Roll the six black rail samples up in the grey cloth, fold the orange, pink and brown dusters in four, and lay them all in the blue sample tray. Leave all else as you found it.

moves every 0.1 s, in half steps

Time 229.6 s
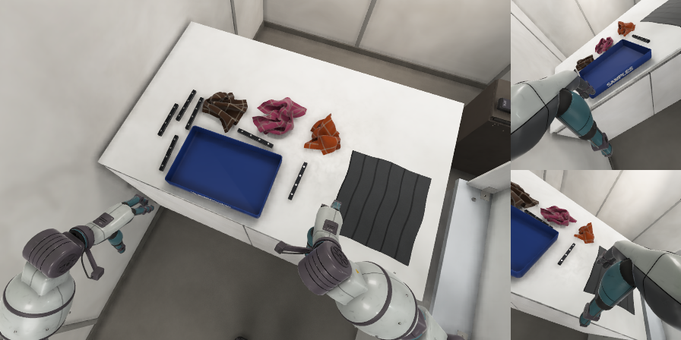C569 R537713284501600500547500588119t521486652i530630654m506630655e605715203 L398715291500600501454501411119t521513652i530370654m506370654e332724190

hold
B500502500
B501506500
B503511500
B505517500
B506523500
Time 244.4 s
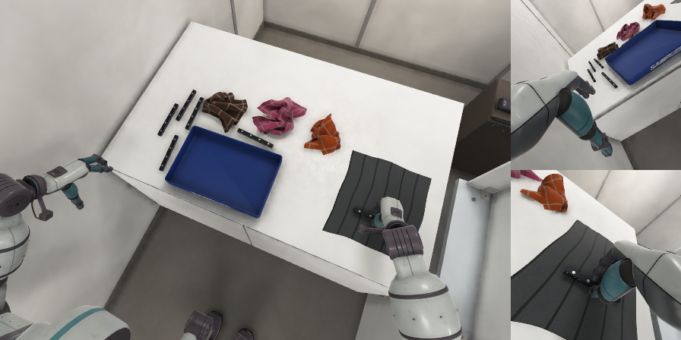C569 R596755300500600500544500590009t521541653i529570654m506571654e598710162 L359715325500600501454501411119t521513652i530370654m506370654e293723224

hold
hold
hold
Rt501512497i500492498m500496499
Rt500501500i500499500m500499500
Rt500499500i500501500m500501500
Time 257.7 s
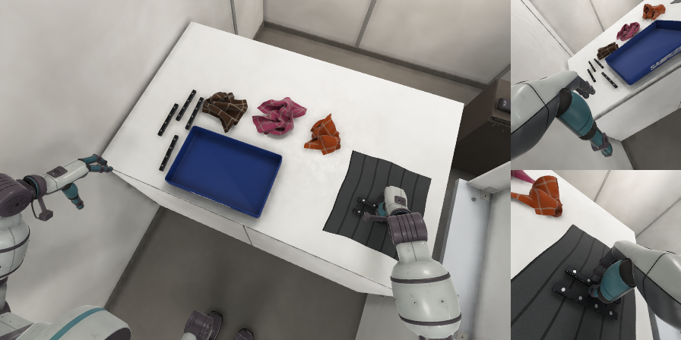C569 R600754309500600500544500590009t522542653i529571655m505571655e598711171 L359715325500600501454501411119t521513652i530370654m506370654e293724224

R500508502500494500500
R500508502500494500500
R500508500500496500500
R500506500500496500500
R500504500
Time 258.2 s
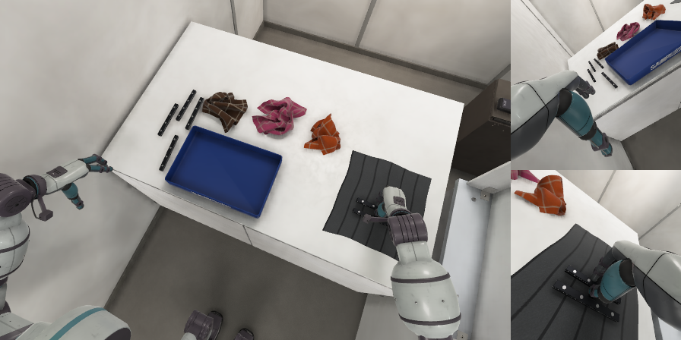C569 R600756309500600500540500592009t522542653i529571655m505571655e598711171 L359715325500600501454501411119t521513652i530370654m506370654e293724224

R500504500500498500500
hold
hold
hold
hold
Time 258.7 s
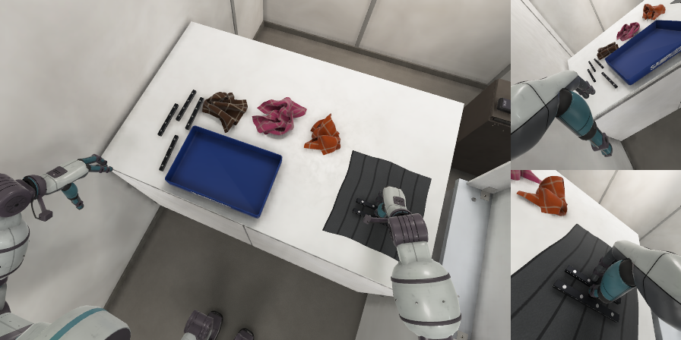C569 R600756309500600500539500592009t522542653i529571655m505571655e598711171 L359715325500600501454501411119t521513652i530370654m506370654e293724224

hold
Rm501491496
Rt502519494i500491496m501495497
Rt500506498i501499499m501502499
Rt500498500i501506500m500507500
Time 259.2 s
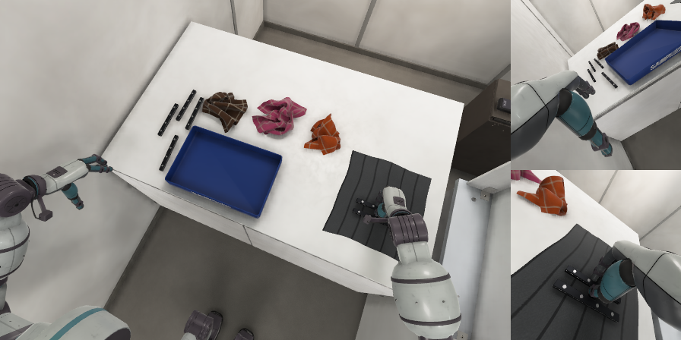C569 R600756309500600500539500592010t522542653i529572654m506572654e598711170 L359715325500600501454501411119t521513652i530370654m506370654e293724224

Rt500496500i501506500m500507500
Ri500505500m500505500
Rt500496500m500502500
Rt500496500i500501500
Rt499496500m500499500
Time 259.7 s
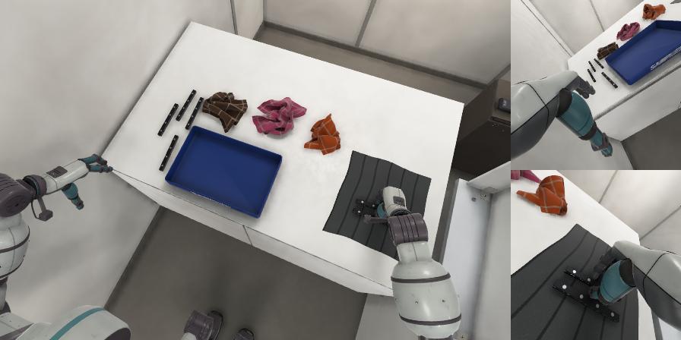C569 R600756309500600500539500592018t522539653i530578654m506579654e598711171 L359715325500600501454501411119t521513652i530370654m506370654e293724224

Rt499496501i500500501
Rt500501500i500499500
Rt501507499i500496499m500498499
Rt501513497i500493498m500496499
Rt501510497i500495498m500497499
Rt500503499i500499500m500499500
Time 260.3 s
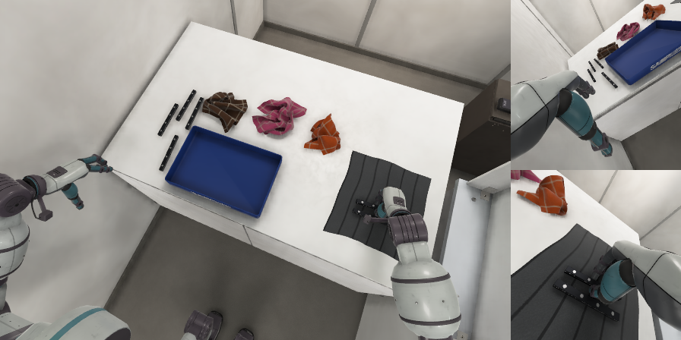C569 R600756309500600500539500592012t522543652i530575654m506576654e598711171 L359715325500600501454501411119t521513652i530370654m506370654e293724224

Rt500499500i500501500m500501500
Rt500498501i500501501
R500492500
R500482500
R502466502
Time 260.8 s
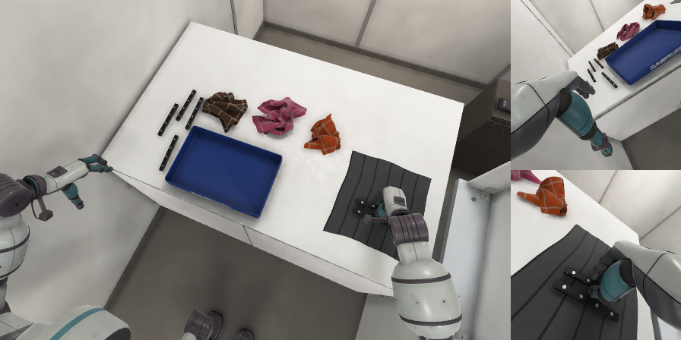C569 R600754309500600500539500592015t522541653i530576654m506577654e598711171 L359715325500600501454501411119t521513652i530370654m506370654e293724224

R502458500t500497501i500502500m500501501
R500452500
R496452501
R489452504500498500500e508480510
R478458508500494500500
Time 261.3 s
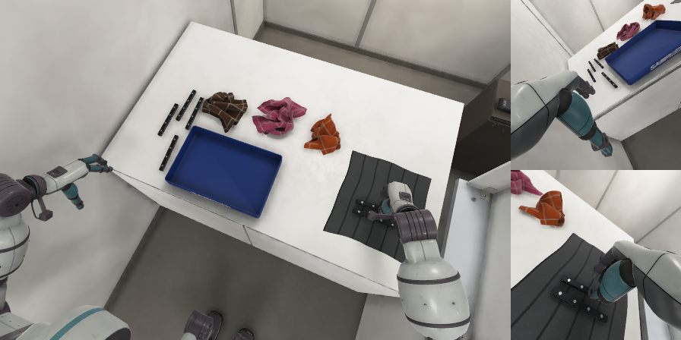C569 R599743310500600500539500592019t522539653i530578654m506578655e599707172 L359715325500600501454501411119t521513652i530370654m506370654e293724224

R448466517500486500500
R416474527500480502500
R394484535500476500500
R391490537500474500500
R390496537500474500500e484512554
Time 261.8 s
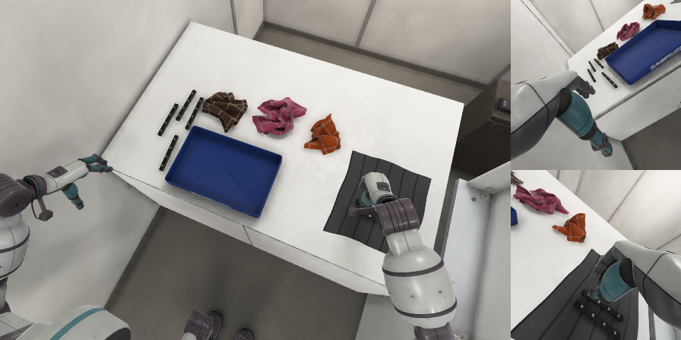C569 R579737316500600500522500597019t522538654i530578654m506578655e598709182 L359715325500600501454501411119t521513652i530370654m506370654e293724224

R394496535500474500500
R392496535500474500500
R392496535500474502500
R390496535500474502500
R391494537500474502500
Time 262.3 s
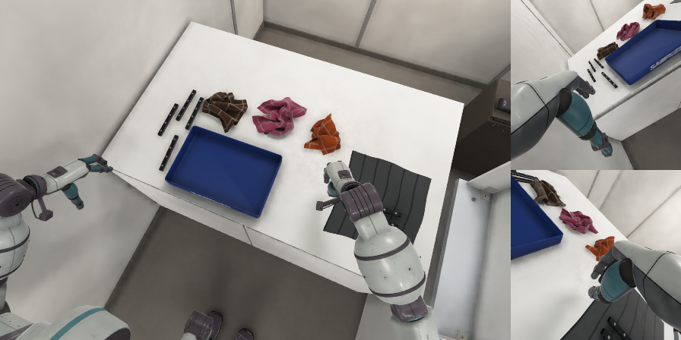C569 R552736326500600500500500600019t522538654i530578654m506578655e592713197 L359715325500600501454501411119t521513652i530370654m506370654e293723224

R391494537500474500500e471506568
R392496535500474500500e469504569
R392496535500474500500e467506569
R392496535500474502500e461508570
R392494535500474502500e456506571
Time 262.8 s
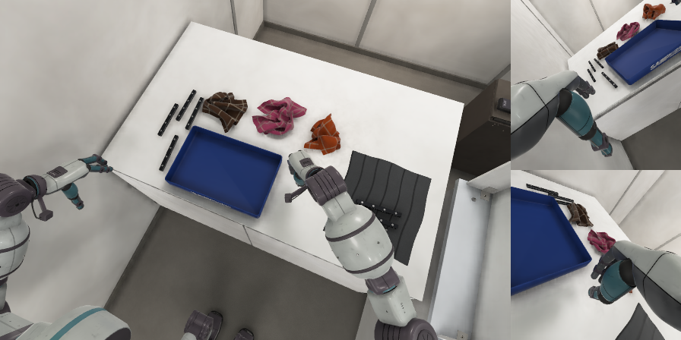C569 R524735335500600499477501597019t522538654i530578654m506578655e584714215 L359715325500600501454501411119t521513652i530370654m506370654e293723224

R392494535502474500500e454504571
R390498535502474500500e452504571
R390498535500474500500e448502570
R392496535500474502500e445500569
R390500533500474502500e441498566
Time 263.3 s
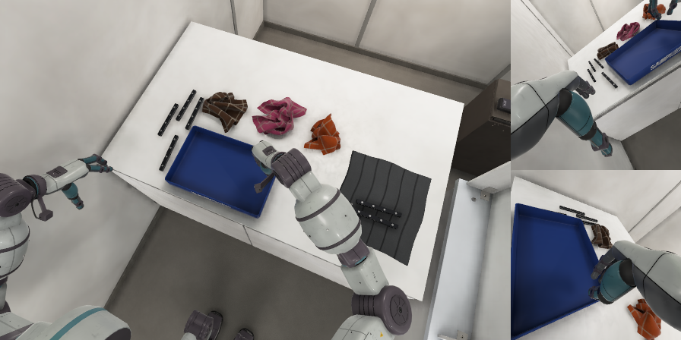C569 R497734344500600499455501589019t522538654i530578654m506578655e571715234 L359715325500600501454501411119t521513652i530370654m506370654e293723224

R392500533502474500500
R392500535502474500500
R390504533502474500500
R390504533502474502500
R390502533500474500500
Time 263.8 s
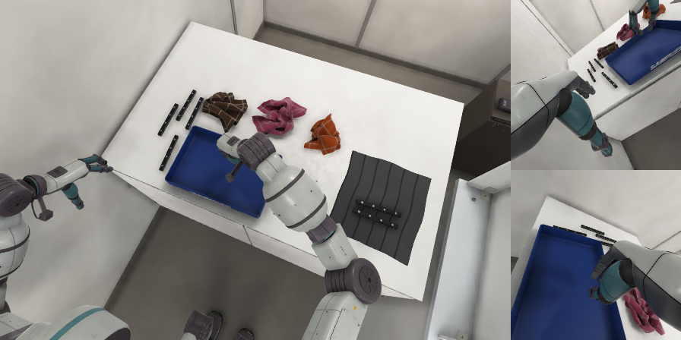C569 R472735352500600500437500578019t522538654i530578654m506578655e554714250 L359715325500600501454500411119t521513652i530370654m506370654e293723224

R390502533500474500500
R390502533502474500500e422482557
R391506531502474502500
R392502533502474500500e417476552
R390502533502474500500e423450555
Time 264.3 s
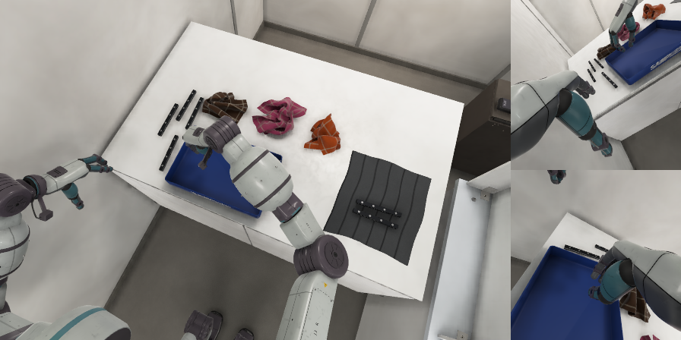C569 R441736362500600499419501559019t522538654i530578654m506578655e533709265 L359715325500600501454500411119t521513652i530370654m506370654e293723224

R390502533502474500500e433422557
R390502533502474500500e429408556
R393506531500474502500e417410552
R395506531500476502500e405416543
R414518527502480502500e411440530
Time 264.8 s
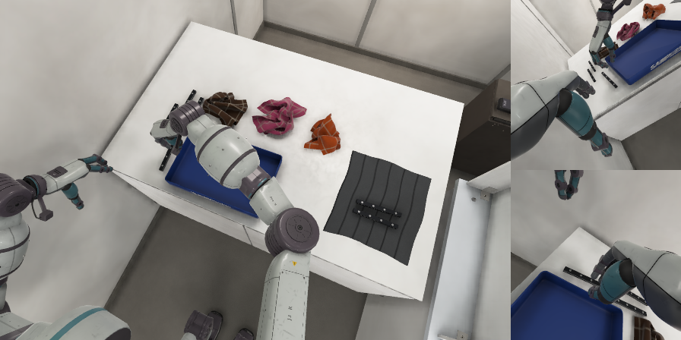C569 R413737370501600499408501539019t522538654i530578654m506578655e511688279 L359715325500600500454500411119t521513652i530370654m506370654e293723224

R435530521502486500500e424472516
R467536512502494500500e457502504
R487530506e482512501
R502516502
R502508500
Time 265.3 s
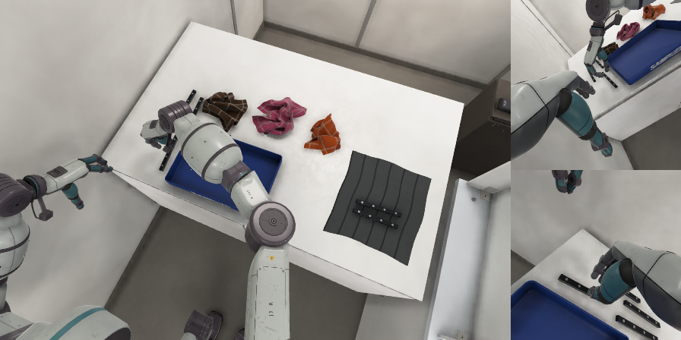C569 R404744373501600500406501533019t522538654i530578654m506578655e500685281 L359715325500600501454501411119t521513652i530370654m506370654e293724224

hold
hold
R500506500t500499500i500501500m500501500
R500514500t500495500i500504500m500504500
R500524498
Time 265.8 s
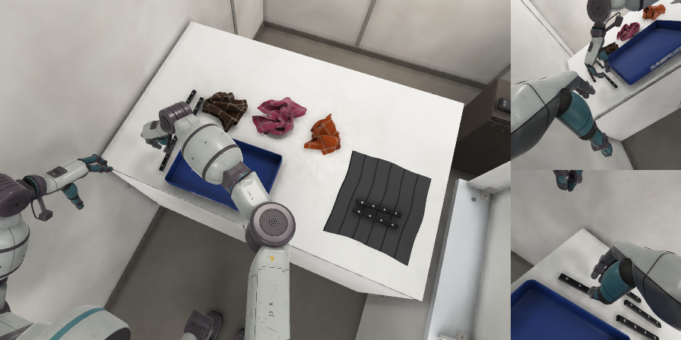C569 R404744373500600500406500533020t522538654i530578654m506578655e500686281 L359715325500600501454501411119t521513652i530370654m506370654e293724224

R498530498
R498534498500498500500
R496534497m500501500
R499530496
R498526498
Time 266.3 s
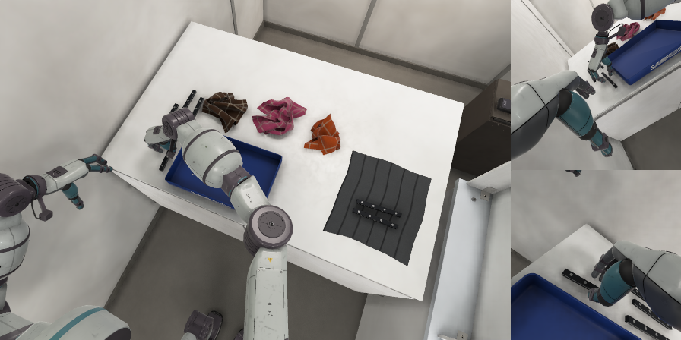C569 R404753372500600500405500532028t521534653i530582655m506582655e499691280 L359715325500600501454501411119t521513652i530370654m506370654e293724224

R500520500
R500516500
R500510500
R500508500
hold
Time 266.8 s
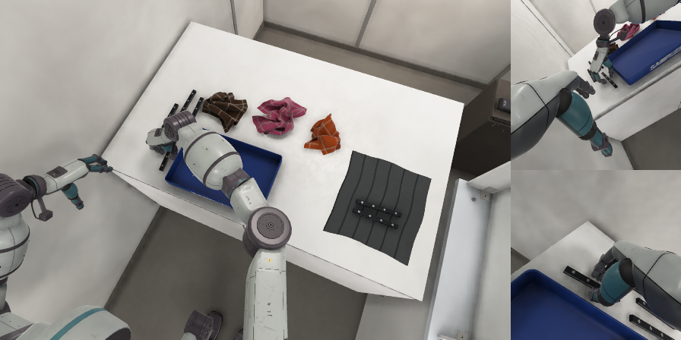C569 R404756372500600500405500532028t521534653i530582655m506582655e498693279 L359715325500600501454501411119t521513652i530370654m506370654e293724224

hold
hold
Rt500504500i500497500m500496500
Rt500506500i500495500m500494500
hold
Rt500507500i500495500m500494500
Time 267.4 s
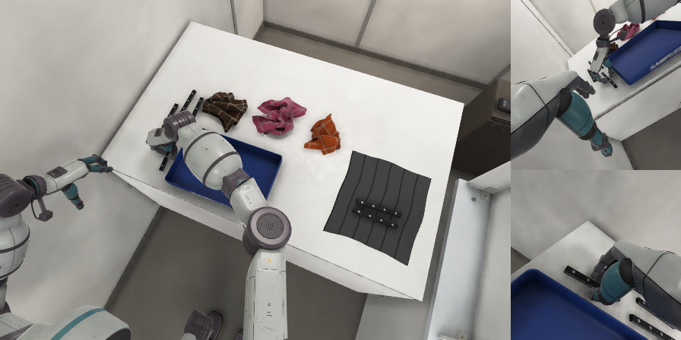C569 R404756372501600500405501532022t521535654i530578655m506577655e498693279 L359715325500600501454501411119t521513652i530370654m506370654e293724224

Rt500507499i500495500m500494500
Rt500508499i500495500m500494500
Rt500509499i500495500m500494500
Ri500495500m500494499
Rt500503499i500495500m500499499
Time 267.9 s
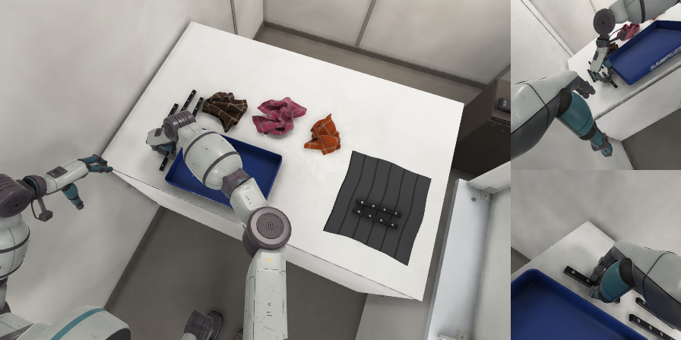C569 R404756372501600500405501532012t521539654i530572655m506571656e498693279 L359715325500600501454501411119t521513652i530370654m506370654e293724224

Rt501511497i499495498m500496498
Rt502521494i499490496m501494497
Rt503529490i499487494m501491496
hold
Ri500486494m500491496
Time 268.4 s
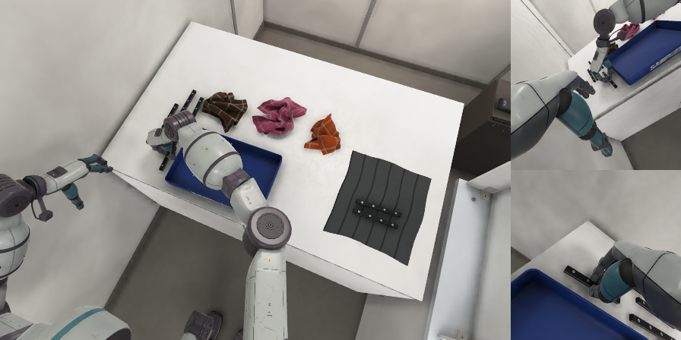C569 R404756372501600500405501532009t522541654i529570654m506570655e498693279 L359715325500600501454501411119t521513652i530370654m506370654e293724224

Ri500485494
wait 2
R498504500
R498500500
R496492499
R498484500e506486503
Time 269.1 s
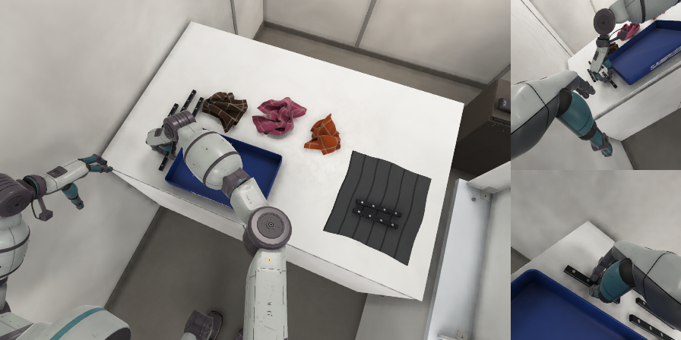C569 R404756372501600500405501532009t522541654i530570654m505570655e498693279 L359715325500600501454501411119t521513652i530370654m506370654e293724224

R500470500
R500458502
R498444502
R498438500
R498446500
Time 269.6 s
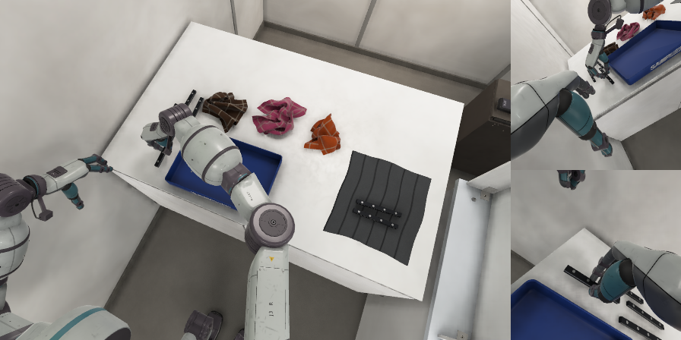C569 R404745372500600500405500532009t522541654i530570654m505570655e500687281 L359715325500600501454501411119t521513652i530370654m506370654e293724224

R500460502
R500480500
hold
hold
hold
R509488498500502500500e516488499
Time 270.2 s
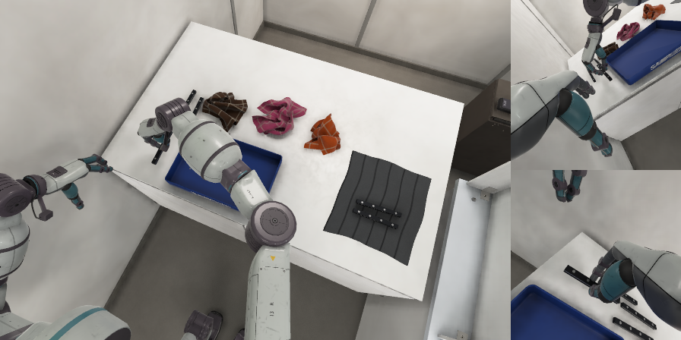C569 R404739373500600500405500532009t522541654i530570654m505570655e500684281 L359715325500600501454501411119t521513652i530370654m506370654e293724224

R523480494500506500500e537484499
R555478486500514500500e577484492
R582488474500522502500e609492484
R603492470500526502500e627492473
R608498465498526502500e624494466
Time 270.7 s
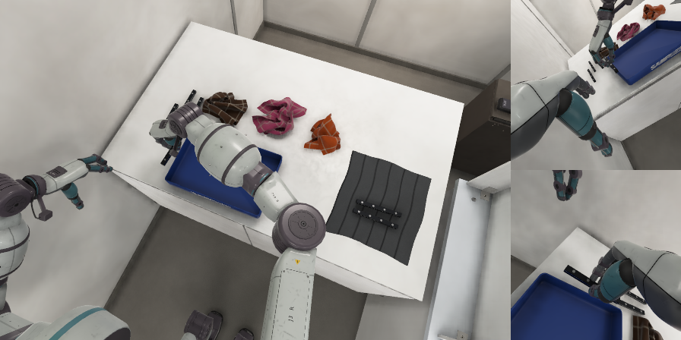C569 R418736368500600501411500545009t522541654i530570654m505570655e521681278 L359715325501600501454501411119t521513652i530370654m506370654e293724224

R606500465498526500500e617492461
R605502462498526500500e612492456
R606500465500526500500e606488453
R608500465498526500500
R608500465498526500500
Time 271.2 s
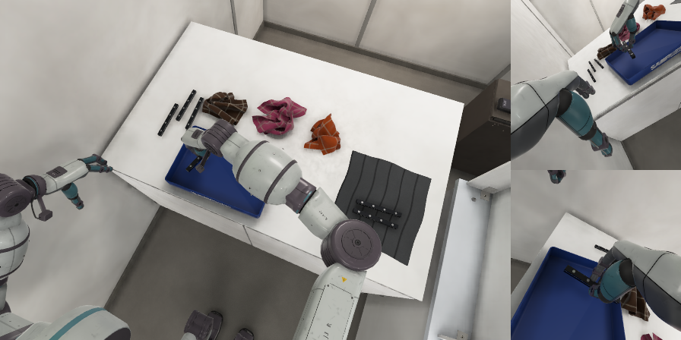C569 R445736359500600501424500565009t522541654i530570654m505570655e549679266 L359715325501600501454501411119t521513652i530370654m506370654e293724224

R607502463498526500500e590492441
R606502465498526500500e587490439
R606500465498526500500e578490439
R606502465498526500500e575494435
R606500465500526500500t501526491e572494432
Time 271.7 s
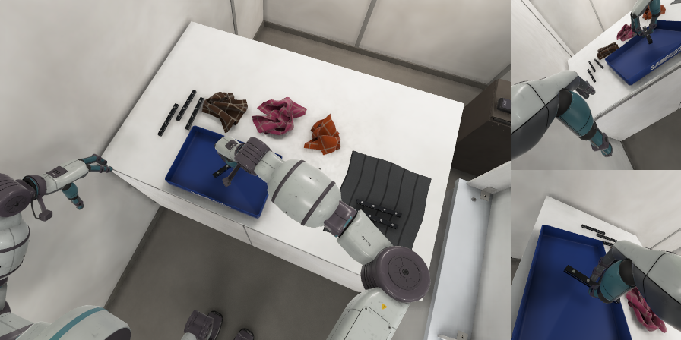C569 R470736350500600500439500579009t522541654i530570654m505570655e571677250 L359715325501600501454501411119t521513652i530370654m506370654e293724224

R608502465500528500500e568496429
R606500465498528500500e564496428
R606500465498526500500e558496429
R606500465498526500500e554494429
R608500465498526500500e553492424
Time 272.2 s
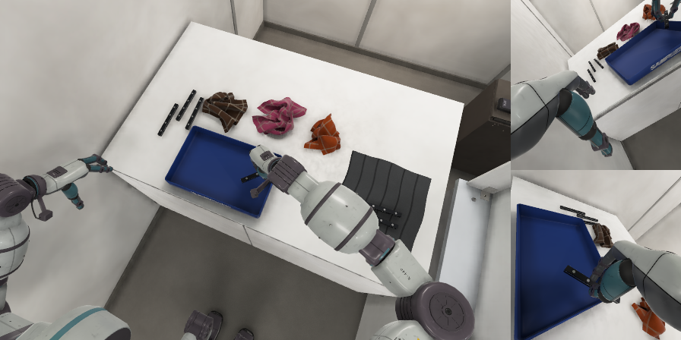C569 R500736340500600500462500592009t521541654i530570654m505570655e587676231 L359715325501600501454501411119t521513652i530370654m506370654e293724224

R606500465498526500500e546494427
R606502465500526498500e542496426
R602502466500526498500e537494430
R587500471500522500500
R563500479498516500500
